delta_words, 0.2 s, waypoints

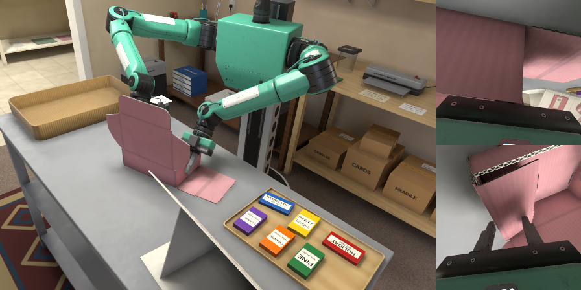R -248 635 967, -3 84 -55, 83 -28 -48, 51. L -66 672 869, -35 71 -62, 87 -1 -49, 2. Base. Camera 1528, 3 55 84, 100 -6 0

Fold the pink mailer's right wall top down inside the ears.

R down 6 near 1 tipaway 1 cw 1 tipleft 4 open 4 L down 8 tipaway 0 close 2 B500500500
